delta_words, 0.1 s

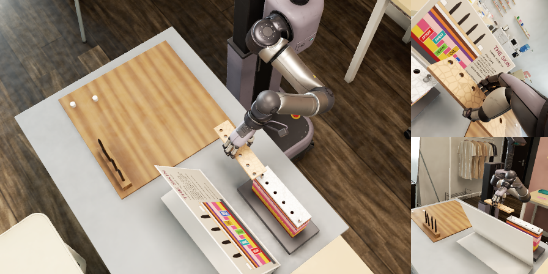R 79 1354 628, 0 100 0, -82 0 -57, 50, tips 13 9 105, 18 71 105, 3 71 105, -11 71 102. Base. Camera 1576, -2 90 45, 100 2 0

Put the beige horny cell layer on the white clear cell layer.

R right 51 down 2 near 44 ccw 1 close 15t500523496i500487499m500493499r500496500 B500500500
